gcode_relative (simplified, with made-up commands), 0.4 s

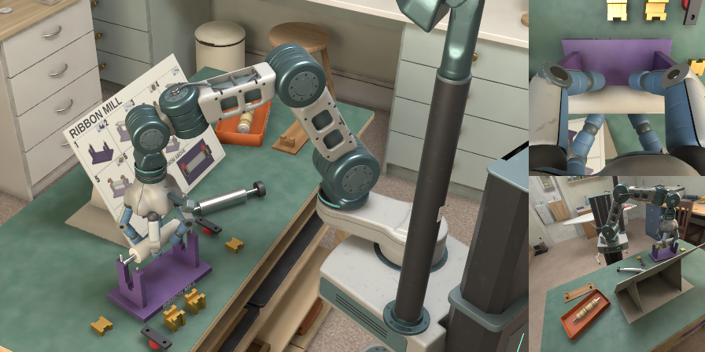R 368 438 129, 0 0 -100, 59 80 0, 48, tips 0 -33 156, 32 0 157, 0 34 157, -34 0 157. Base. Camera -579 1028 1090, 59 -55 -59, -67 -74 2

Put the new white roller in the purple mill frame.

G91 G1 X0.1 Y0.4 Z-10.1 A0.0 B0.0 C0.0 S33.1
